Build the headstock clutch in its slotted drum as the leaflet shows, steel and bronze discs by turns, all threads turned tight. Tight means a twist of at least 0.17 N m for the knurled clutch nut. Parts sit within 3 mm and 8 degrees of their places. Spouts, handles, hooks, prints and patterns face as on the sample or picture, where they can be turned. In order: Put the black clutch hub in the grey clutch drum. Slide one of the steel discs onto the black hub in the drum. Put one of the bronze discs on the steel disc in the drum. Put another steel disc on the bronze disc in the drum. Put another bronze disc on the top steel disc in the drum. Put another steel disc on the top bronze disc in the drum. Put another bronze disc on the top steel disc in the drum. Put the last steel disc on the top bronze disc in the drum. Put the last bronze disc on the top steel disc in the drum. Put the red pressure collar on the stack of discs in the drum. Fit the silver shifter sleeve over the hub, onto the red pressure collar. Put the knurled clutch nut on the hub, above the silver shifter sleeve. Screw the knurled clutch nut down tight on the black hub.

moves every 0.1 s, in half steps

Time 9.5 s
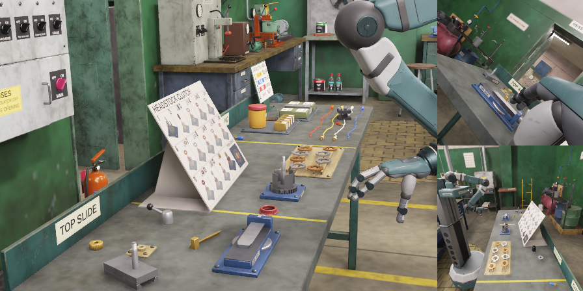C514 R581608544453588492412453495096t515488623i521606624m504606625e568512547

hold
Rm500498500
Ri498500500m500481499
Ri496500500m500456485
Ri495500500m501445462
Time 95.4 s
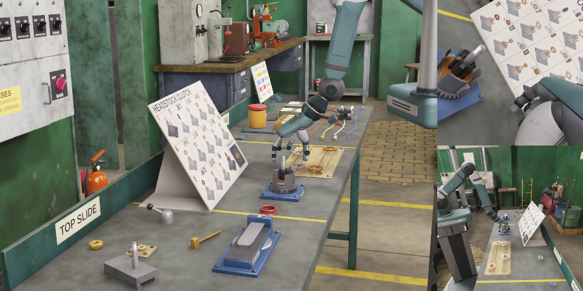C514 R548614666499598519400499495050t515502624i515592625m506543574e603477656

R522518567529480502500
R522518569529482504500
R525520570529484504500
R522518569527488505500
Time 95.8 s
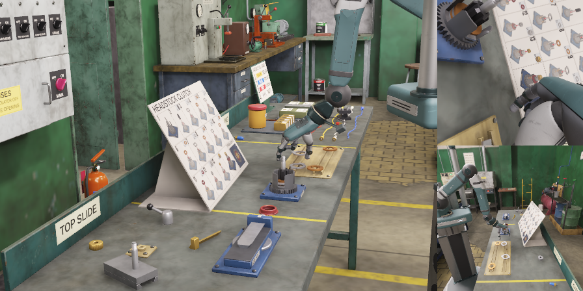C514 R553617682492592539402500482050t515502624i515592625m506543574e601481663

R520516557523492503500
R515510542517494503500
R509506523511496502500
R504502509
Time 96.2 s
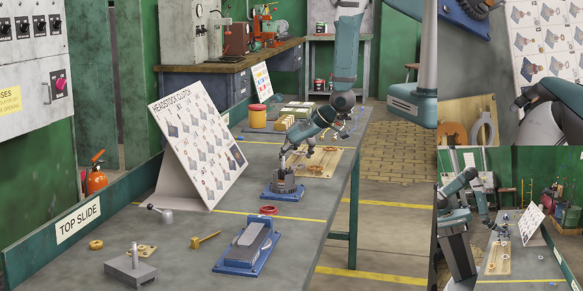C514 R555619689489587549402500478050t515502624i515592625m506543574e600484669

hold
hold
R502510498506496501500
R504522497511490504500
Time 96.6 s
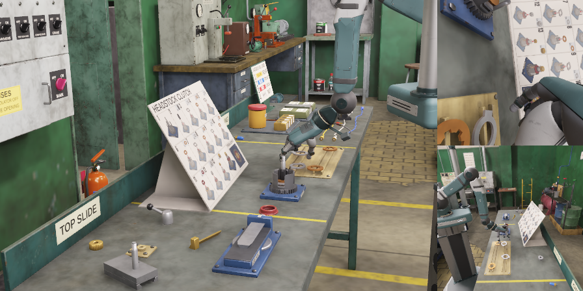C514 R555621689487585551403500476050t515502624i515592625m506543574e599486669

R502532498511492502500
R502536498506494501500
R502522498
hold
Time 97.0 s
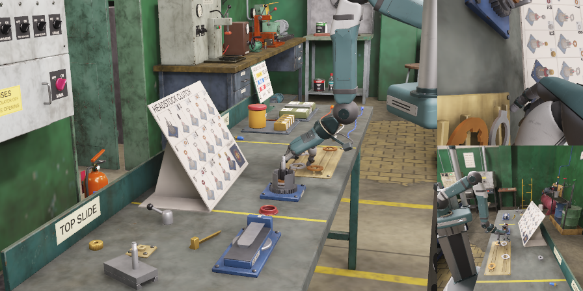C514 R556626689484583554404500472050t515502624i515592625m506543574e595492670

R500500500
R500500500
Rt500505500i500493500
hold
Rt500505500i500493500
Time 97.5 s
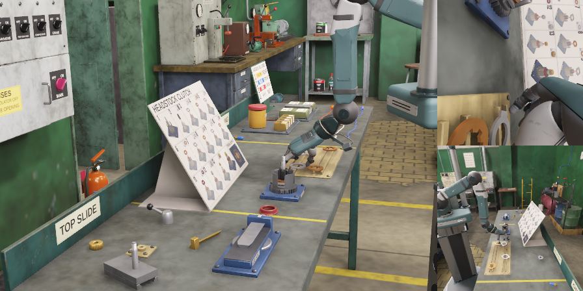C514 R555626689484583554404500472045t515505624i515586625m506543574e595493670

Rt500505500i500494500
Ri500494500
Rt500504500i500494500
Rt500504500i500500501
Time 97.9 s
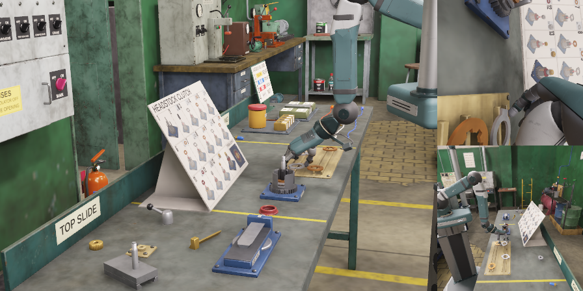C514 R555626689484583554404500472037t515510624i515581625m506543574e595493670

Rt500504500
Rt500504500i501501500
Rt500504500
Rt500504500i500501500
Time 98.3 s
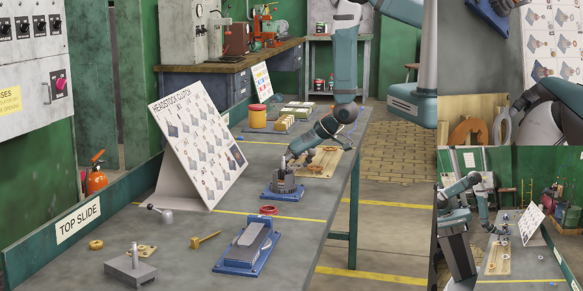C514 R555626689484583554404500472033t515514624i515582625m506543574e595493670

Rt500504500i500501500
Rt500504500
Rt500504500
hold
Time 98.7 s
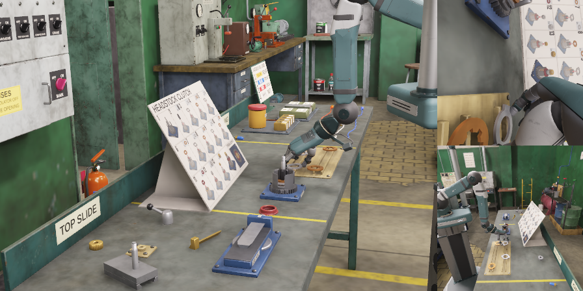C514 R556626689484583554404500472029t515519624i515583625m506543574e595493670

Rt500503500
Rt500501500i500497500
Rt500502500i500495500m500500498
Rm500500497
Rt500503500m500500497
Rt500504499m500500497
Rm500500497
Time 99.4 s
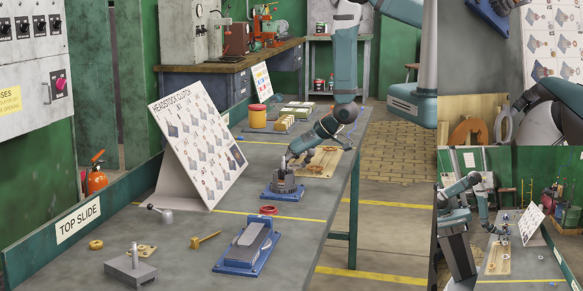C514 R555626689484583554404500472028t515520625i515582626m506543571e595493670

hold
hold
R496500503496504499500
R493498504489508498500
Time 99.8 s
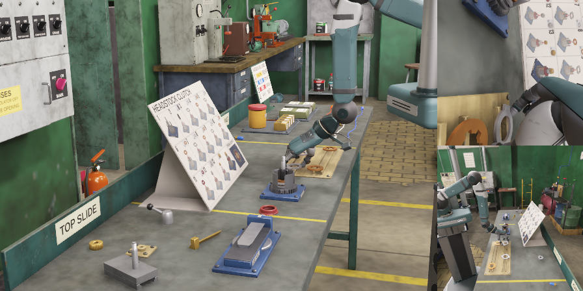C514 R555626689486584552403500474028t515520624i515582626m506543569e596492670

R491498504485514497500
R491498506483516495500
R493498506483516497500
R496498503484516499500
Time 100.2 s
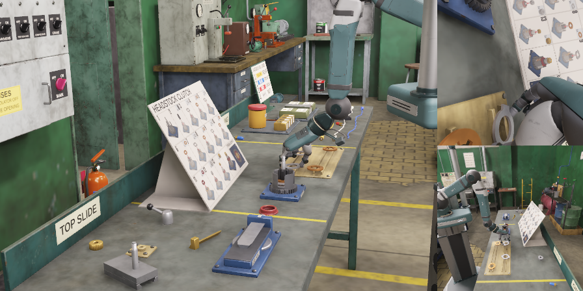C514 R554626690493590542401500486028t515520624i515582626m506543569e597490671

R498498502487512499500
R500500502491508498500
hold
R500500500498502500500
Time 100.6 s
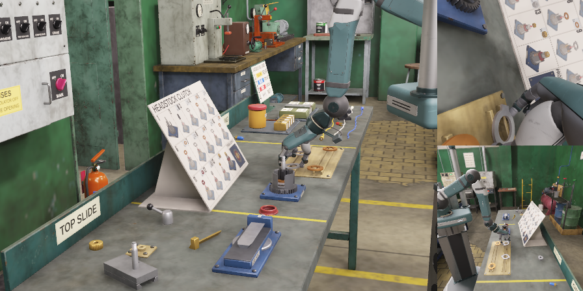C514 R554626690497593538400500491028t515520624i515582626m506543569e598489671

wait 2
Rt500503500
Rt500501500i500499500
Rt500499500i500501500
Rt500497500i500504500
Rt500496500i500504500
hold
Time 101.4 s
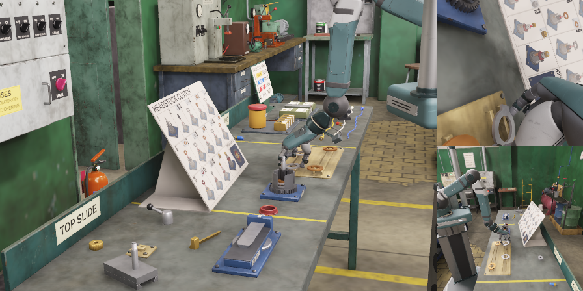C514 R554626690497593538400500491032t515517624i515585626m506543569e598489671

Rt500494500i500498500m500500503
Rm500500504
Rt500496500m500500504
Rm500500503
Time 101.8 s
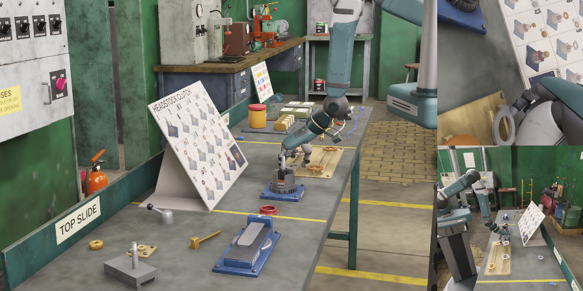C514 R554626690497593538400500491036t515512624i515584626m506543572e598489671

hold
Rt500499500
hold
R500496500
R500484500498504500500
R500472502492508500500
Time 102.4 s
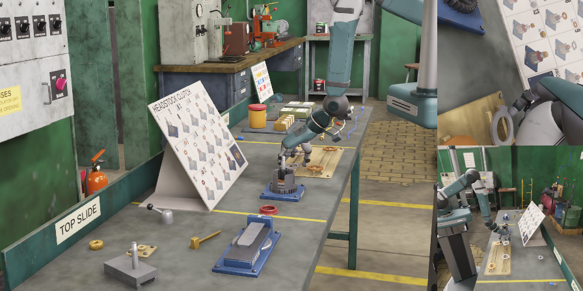C514 R553625690497593537400500492037t515511624i515583626m506543574e598488671

R498478502485516499500
R499492504480524500500
R497498505478528502500
R497498505478528502500
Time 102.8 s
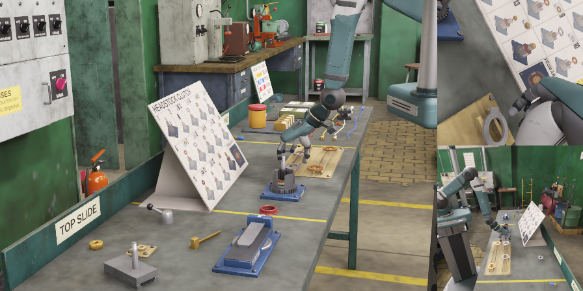C514 R553622690501597524400499509037t515511624i515583626m506543574e601485671

R499498504480528502500
R499500504480528504500
R499500504481528506500
R501500504481530506500
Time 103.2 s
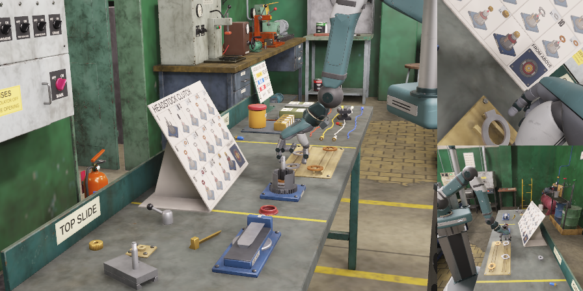C514 R553622690502600508405499530037t515511624i515583626m506543574e601485672

R501498504481530508500
R501498504481528508500
R501500504482528510500
R501502504482530512500
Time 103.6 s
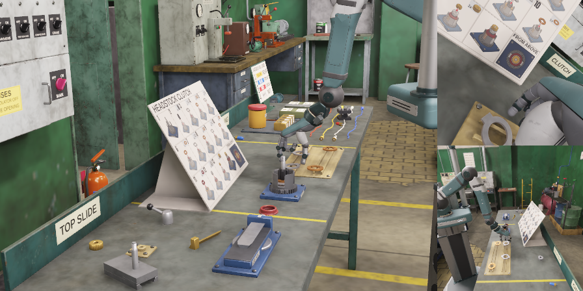C514 R553622691497600495412500548037t515511624i515583626m506543574e602485673

R503502504484528511500
R503500504484528511500
R503500504484526513500
R503506504488522513500
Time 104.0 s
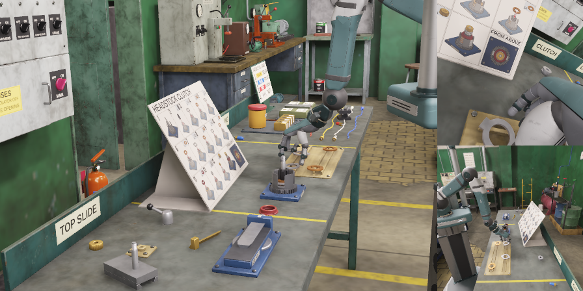C514 R553622691484597483426499568037t515511624i515583626m506543574e602486675

R502518502491514508500
R502526502496506503500
R500518500
hold
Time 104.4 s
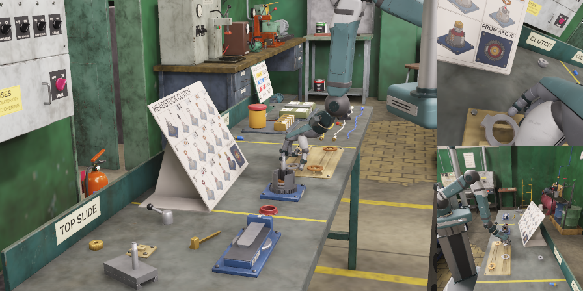C514 R553626691479596481431500572038t515511624i515583626m506543574e599490676

hold
hold
Rt500505500i500495500
hold
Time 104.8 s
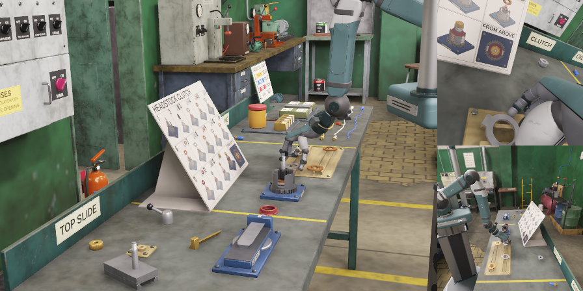C514 R553626691479596481431500572034t515513624i515581626m506543574e599490676

Ri500495500
Rt500504500i500495500
Rt500499500i500499500
Rt501503500i501496500m500500499
Rm500500497
Rt500505499
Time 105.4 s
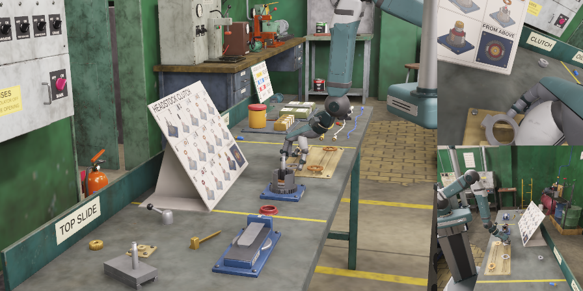C514 R553626691479596481431500572031t515514625i515577626m506543572e599490676

Ri500496499m500500497
Rt500505499m500500497
Rt500505500i500495499
R499486496t500504500
